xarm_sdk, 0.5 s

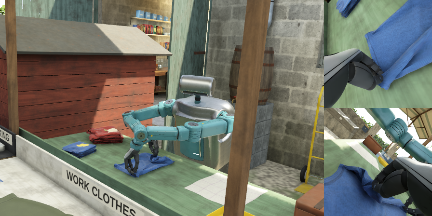R 442 -33 57, 4 47 -88, 7 88 47, 0, tips 16 47 121, 19 54 125, 4 53 124. L 658 49 29, -9 34 -94, -26 90 35, 0, tips 15 -48 120, 21 -57 125, 4 -54 124. Base. Camera 1714 1291 718, -69 -70 -20, -72 69 6
right.set_servo_cartesian([442.0, -33.2, 56.9, 151.9, 0.0, 175.4])
right.set_gripper_position(0)
right.move_thumb(15.9, 46.8, 121.2)
right.move_index(19.4, 54.5, 124.9)
right.move_middle(3.5, 53.2, 124.2)
left.set_servo_cartesian([658.0, 49.4, 29.3, 159.6, 0.2, -163.9])
left.set_gripper_position(0)
left.move_thumb(14.6, -48.0, 120.5)
left.move_index(21.1, -56.6, 124.9)
left.move_middle(4.2, -54.5, 124.0)
base.move(0.0, 0.0, 0.0)

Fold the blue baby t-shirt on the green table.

right.set_servo_cartesian([464.6, -12.3, 56.9, 152.1, 0.3, 174.0])
right.move_thumb(18.6, 63.7, 113.1)
right.move_index(19.6, 38.5, 117.4)
right.move_middle(4.4, 46.1, 120.5)
left.set_servo_cartesian([657.8, 52.1, 29.5, 159.6, 0.2, -163.9])
left.move_thumb(18.1, -62.8, 112.8)
left.move_index(19.6, -40.9, 117.7)
left.move_middle(4.7, -48.3, 120.7)
base.move(-0.1, 0.0, 0.0)
